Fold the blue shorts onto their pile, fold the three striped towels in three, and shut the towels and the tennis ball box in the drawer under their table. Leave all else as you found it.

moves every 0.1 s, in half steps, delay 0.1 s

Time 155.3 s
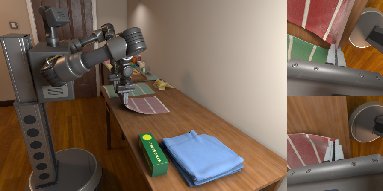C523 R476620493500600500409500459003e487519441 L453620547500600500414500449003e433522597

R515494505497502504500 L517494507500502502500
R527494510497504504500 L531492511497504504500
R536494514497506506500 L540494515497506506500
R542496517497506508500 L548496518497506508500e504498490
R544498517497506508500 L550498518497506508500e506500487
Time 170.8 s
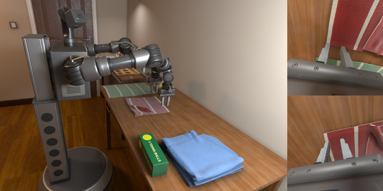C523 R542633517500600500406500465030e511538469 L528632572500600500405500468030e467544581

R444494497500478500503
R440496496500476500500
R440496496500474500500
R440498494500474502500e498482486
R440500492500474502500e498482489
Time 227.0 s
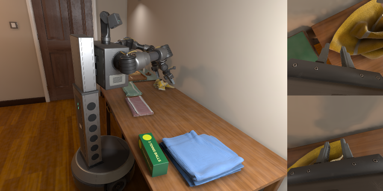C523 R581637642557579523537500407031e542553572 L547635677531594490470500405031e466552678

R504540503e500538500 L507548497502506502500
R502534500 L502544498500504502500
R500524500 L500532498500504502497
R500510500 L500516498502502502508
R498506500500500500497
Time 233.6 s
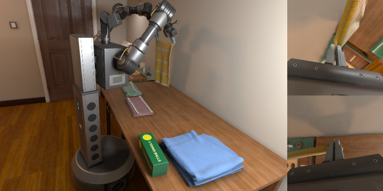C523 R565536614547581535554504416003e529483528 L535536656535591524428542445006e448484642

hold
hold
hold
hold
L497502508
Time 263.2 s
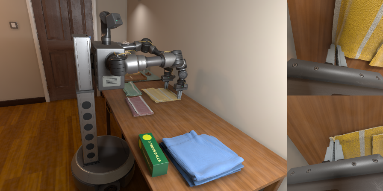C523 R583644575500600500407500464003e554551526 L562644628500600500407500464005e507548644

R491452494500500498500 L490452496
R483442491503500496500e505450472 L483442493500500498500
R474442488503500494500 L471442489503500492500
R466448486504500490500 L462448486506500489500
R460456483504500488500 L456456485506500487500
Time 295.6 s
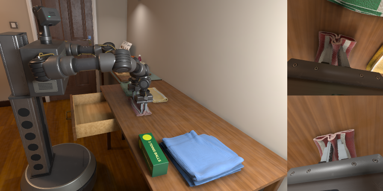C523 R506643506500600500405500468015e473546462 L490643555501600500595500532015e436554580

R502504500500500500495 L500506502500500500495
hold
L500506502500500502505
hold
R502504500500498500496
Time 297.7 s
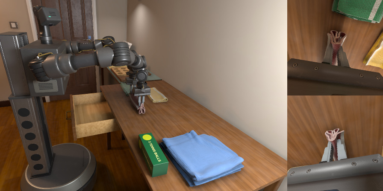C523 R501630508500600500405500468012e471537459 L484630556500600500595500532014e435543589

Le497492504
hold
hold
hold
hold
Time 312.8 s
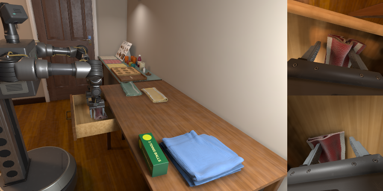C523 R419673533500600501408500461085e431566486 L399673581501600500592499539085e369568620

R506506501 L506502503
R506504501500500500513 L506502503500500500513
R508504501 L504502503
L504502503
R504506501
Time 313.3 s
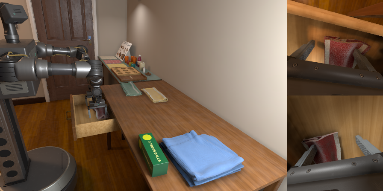C523 R420673534500600501408501461110e431566486 L400673581501600500592499538110e370568620

hold
hold
R500494498498502502497 L500492500500500502497
R500482498 L500480500
R500472498500502500495 L500470500500498500495
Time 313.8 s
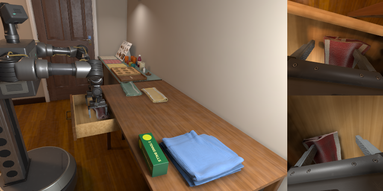C523 R420672534500600500408500461107e431566486 L401672581500600500592500538107e370568620

R498466498500500498495 L498466498500498498495
R500470500503500494500 L498470498503500494495
R503480505506500487495 L498478498506500487495
R507488507507500481500 L499486496509500481495
R511488510510500477495 L499488496510500477495
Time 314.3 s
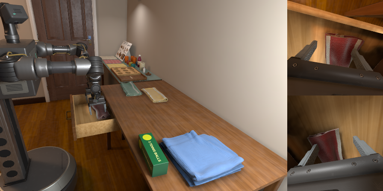C523 R421665534509600504408510462097e432560485 L400665581509600504592490539094e369563622

R512490512512500476500 L499490494510500475495
R514496512510500475495 L501494494510500475495e505498493
R516506515509500479500e491502519 L509506495509500479495
R518514515507500483495 L514516498509500483495
R515524510504500488500 L514526500506500489495
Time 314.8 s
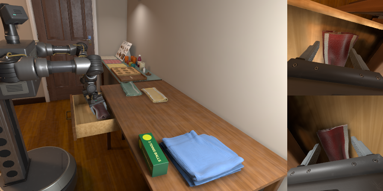C523 R425664538527595512412530463082e431560488 L401664580528595512588470537082e369563621

R507534505503500494495 L508532501503500494495
R504530503 L502528500500500498495
R500522500500500498495 L500520500500500500495
L498512500500500500495
R498502500500500500495 L500504500500500500495
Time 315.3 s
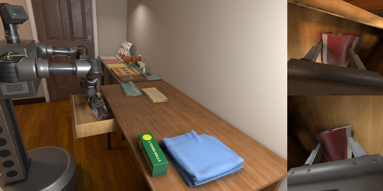C523 R427671539532594513413534464072e429565490 L403671580531594513587466537069e370569620

R500500500 L500500500500500500495
R500502498500500500495 L500500500500500500495
L500500500500500500495
R500500500500500500495 L500500500500500500495
L500500500500500500495
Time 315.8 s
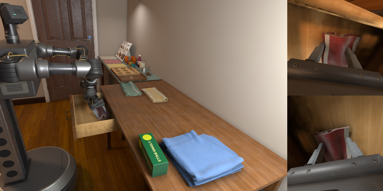C523 R426671539532594513413534464057e429566490 L403671580531594513587466537057e370570620

R500498500500500500495 L500500500500500500495
L500500500500500500495
R500500500500500500495 L500498500500500500495
L500498500500500500495
R500500500500500500495 L500500500500500500495
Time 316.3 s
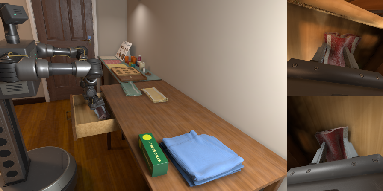C523 R427671539532594513413534464047e429566490 L403671580531594513587466537044e370569620

L500500500500500500495
R500500500500500500495 L500500500500500500495
L500500500500500500495
R500500500500500500497
hold
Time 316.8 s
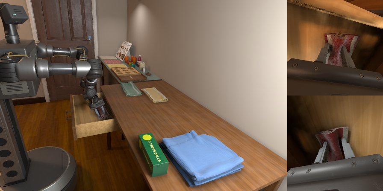C523 R427671539532594513413534464034e429566490 L403671580531594513587466537034e370569620

hold
R498502500 L500502500
R498504500 L500504500
R500504500
hold
hold
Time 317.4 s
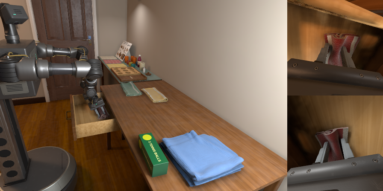C523 R427672539532594513413534464034e429566490 L403672580531594513587466537034e370570620

R500504500 L500504500
R502506500 L502506500
R502506500 L502506500
hold
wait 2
L500504500
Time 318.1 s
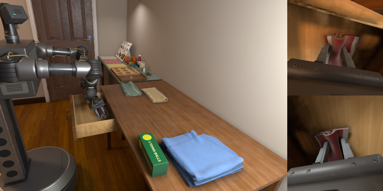C523 R427672539532594513413534464034e429567490 L403673580531594513587466537034e370571620

R500504500 L502506500
hold
hold
R500504500500500502505 L500504500500500502504
R498504500499500504509 L498504500497500504508
R496502497499500504500 L498504498497500504500
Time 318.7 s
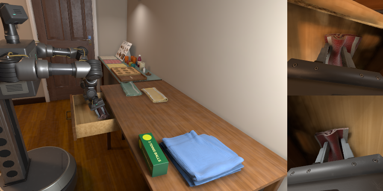C523 R427673539531594513413534464037e429567489 L403673580530594513587467537038e370571620

R494504497497500504504 L496504497497500506504
R494504497497500504500 L496502497497500506500
R494504497497500504507 L494504499497500506505
R492502497497500506500 L494504499497500506500
R492504497497500506508 L494504499497500506506
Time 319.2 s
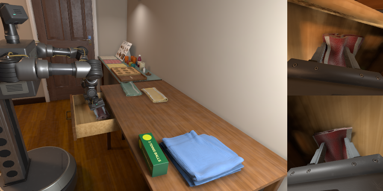C523 R425672538528595512412530463052e429567489 L402673579526596511588472537050e369570620

R492502497499500506500 L494502497499500506500
R491504494499500506508 L492504497499500506506
R489504494497500506500 L492504497497500506500
R489504494 L490504496
R492502497498500502500 L494504499498500502500
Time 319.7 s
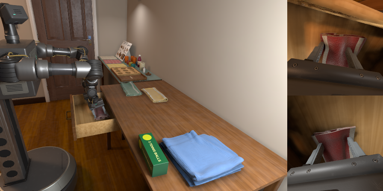C523 R423672537523597510411525463067e430566488 L401673579521597509590477538062e369570620

R496502497500500502500 L496502499500500502500
hold
hold
R496502497 L498502500
R490502496500500498503 L494502497500500498503
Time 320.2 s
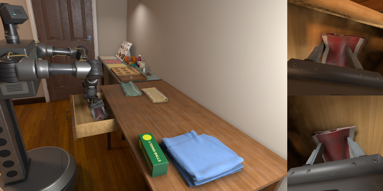C523 R422672537522597510410524463068e430566488 L400673579520597509590478538062e370570620

R485502493501500496500 L489502494501500496500
R481500491e497496508 L485502493501500496504
R479500491503500496500e494496509 L485500493501500496500
R479500491503500496503 L485500493503500496500
R477500490 L485502493
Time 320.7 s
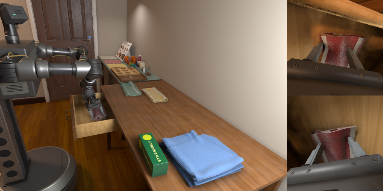C523 R419672535525596511411527463070e429566489 L398673578523597510589475538065e369571620

R477500490501500496500 L485502493501500496504e505496495
R477500490 L487498494501500496500e505494497
R479498491503500496500 L487496494503500496500e505502495
R485498492 L489498494e503506496
R489500494500500498500 L492500497e503500496
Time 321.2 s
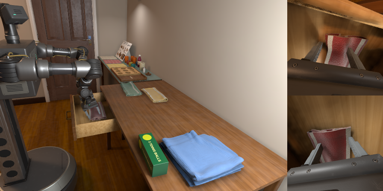C523 R413672533527595512412530463073e428566491 L394673576526596511588472537070e370571619

L496500497e500502498
Le500502500
hold
hold
hold
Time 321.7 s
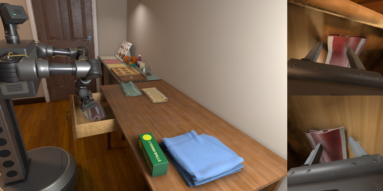C523 R412672532528595512412531463073e428567492 L393673575526596511588471537070e371571619

hold
R502476500 L502476500
R504450501 L504450503
R508424503499500504500 L508422503500500502500
R512406504497502508500 L512406504497500506504
R521394507494502509500e508408475 L521396507494500509500e488402512
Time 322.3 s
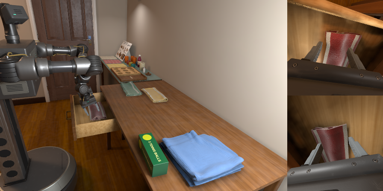C523 R412662533527595512412530463073e429559491 L393663576526596511589472537070e371563619

R525396510492500513500e505412472 L527398510494502511505
R532410513494502513500e505428468 L532410513494502511500
R538430514494502513500 L540428517496502513500
R549448522494504513500 L554446527496504512500
R558462532496506512500 L569458540496506510500
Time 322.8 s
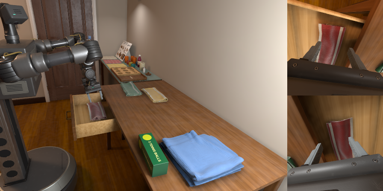C523 R421636536516599506409517463073e430538483 L402637579515599506592483537075e366540622

R564472541498508510500 L578468553496506510500
R568478545496508510500 L586474559496508510500
R568488545496508510500 L586486559498508510500
R566496543496508510500 L584494556498510512500e539502450
R563502539496510512500 L580502554498510512500e549512435
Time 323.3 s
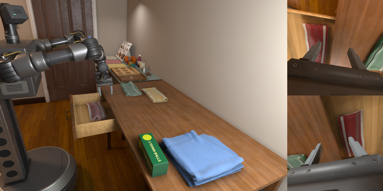C523 R437630546507600502405507469073e428538487 L422630592507600502595493531075e369538619

R559506536496514512500 L577506551496512512500e558524418
R547508532499512508500 L564510543496510510500
R537508524499508506500 L549508532499508506500
R520502513 L528504517
R507500505500502500500 L509500506502502500500
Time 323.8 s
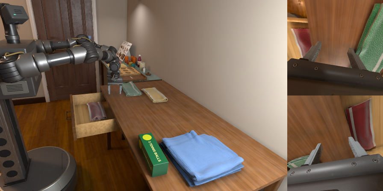C523 R451632554497600499403497478073e419546503 L441632603496600499597504522075e382545598

L500500502
hold
hold
hold
B503500502
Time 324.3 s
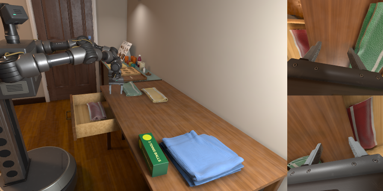C523 R452632555496600499402496479073e418547505 L442632604496600499598504521075e383547596

B514500508
B529500516
B542501523
R505508507 B549501527
L501506506 B546501524
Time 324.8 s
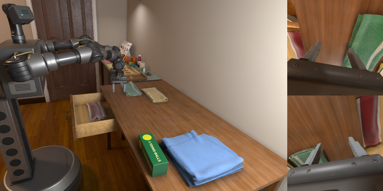C523 R461632569497600500404497473073e432547520 L448632617496600499596504527075e391547608

L496496499 B539501521
B526500515
R497494495
L497496493
R497494493
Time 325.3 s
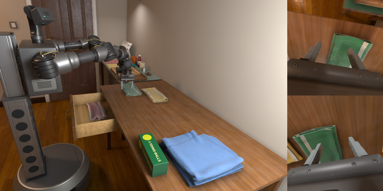C523 R470632584496600499405496468073e442547530 L455632632496600499595504532075e397547616

hold
hold
hold
hold
hold
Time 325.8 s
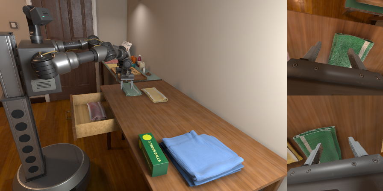C523 R470632583496600499405496468073e442547530 L455632631496600499595504532075e397547616

hold
hold
R500504500 L500504500
R500514500 L500514498
R500528500 L501528496
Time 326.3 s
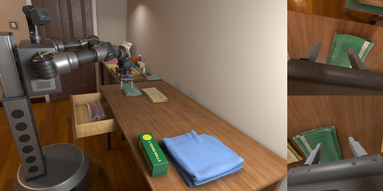C523 R470632583497600499405496468073e442548530 L454632631496600499595504532075e397547616

R502536500 L503536496
R502538500 L503538496
R502538498 L500536498
R500534498 L498532500
R500520500 L500520500
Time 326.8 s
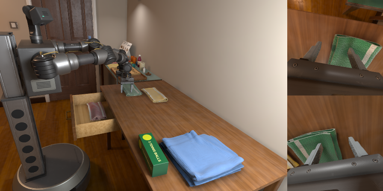C523 R470641583496600499405496468073e442554531 L455641630496600499595504532075e398553616

L500508500
R498502500500500500503
hold
hold
hold
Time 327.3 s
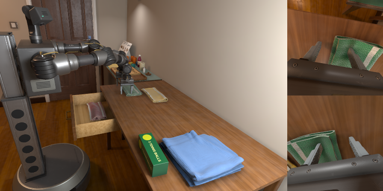C523 R470643583497600499405497468076e442556531 L455643630497600499595503532074e398555616

hold
R500504500
R500506500 L500506500
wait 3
R495506491 L493506493
R488504484 L487506482
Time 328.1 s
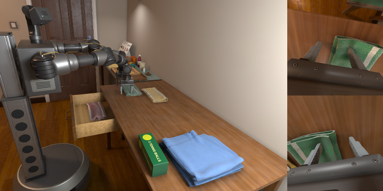C523 R470643583498600499405498468076e443555530 L455643630497600499595503532075e398554617

R482504473500498502500 L479504470498498502500
R478504464 L472504463
R474504461498498502500 L470504461500498502500
R474504461498498502500 L470504461
R474502461 L470504461
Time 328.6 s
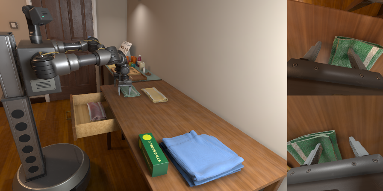C523 R466643576498600500406498467076e451552521 L450643623498600500594502533075e393551624

R474502461500498502500 L470504461498498502500
R476504462 L470504459
R476504462 L470504461498498502500
R476504462498498502500 L470504461
R474504461 L470504461
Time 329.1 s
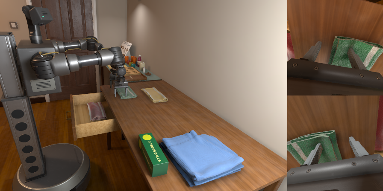C523 R459643567499600500406499465076e458550511 L442643613498600500594502535075e389549629

R474504461e517492470 L470504461500498502500
R474502461500498502500 L470504461
R476502460 L470504461
R476504462498498502500 L470504463498498502500
R476504462498498502500 L470504463
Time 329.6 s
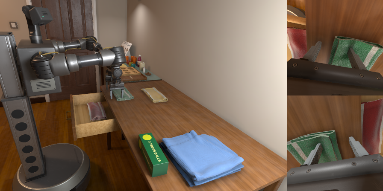C523 R453643558499600500407499464076e462548503 L435643604499600500593501536075e388549632

R476502462 L470504461
R474502461498498502500 L470502461500498502500
R476504462 L472504461
R481504469500498502500 L477504468
R485502477 L482502477
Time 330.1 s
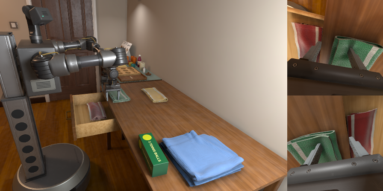C523 R446643548500600500408500462076e465548496 L427643594500600500592500538075e387550632

R492502487 L488502486
L495504495
hold
R498504498
hold
R500502500 L500502500
R504502501 L502502502 B498500499
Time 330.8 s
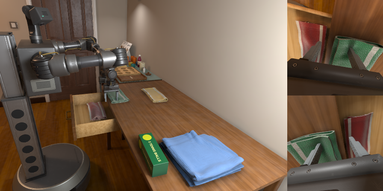C523 R444643546499600500408499462076e466548495 L425643591499600500592501538075e388550632

R506504503 L503504505 B496500499
R508502503 L507504505 B495500498
R509502506 L509504506500498502500 B494500498
R513504508 L511504508 B493500497
R515504508 L513502510 B492500497
